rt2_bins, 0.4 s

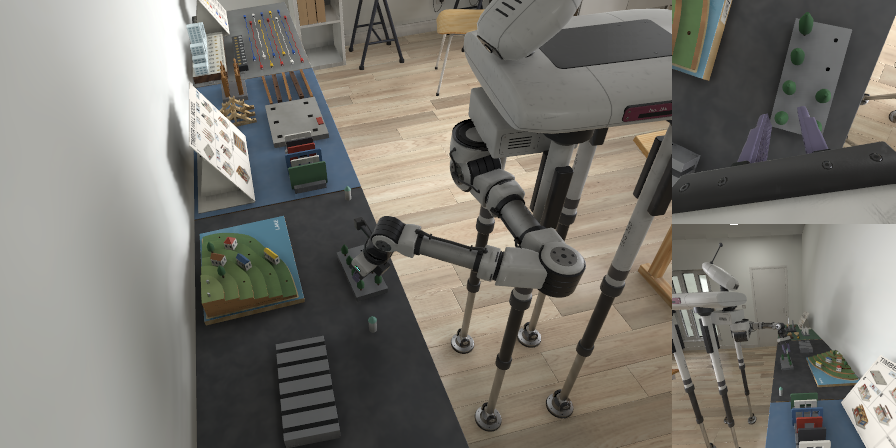R 560 136 84, 26 -33 -91, -78 -62 0, 34. Base. Camera 637 1021 1084, -2 -74 -68, -99 10 -8

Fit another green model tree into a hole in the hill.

0 131 131 102 129 127 124 175 128 128 128
